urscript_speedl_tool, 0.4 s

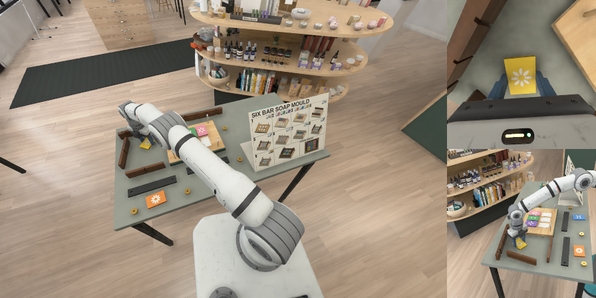R -426 726 593, 0 100 0, 95 0 -31, 55. Base. Camera 1563, 0 80 60, 100 0 0

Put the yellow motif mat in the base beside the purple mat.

speedl(in_tool([0.000, 0.000, -0.071, 0.00, 0.00, 0.00]), a=5)
rq_move(151)
set_base([0.000, 0.000, 0.000])
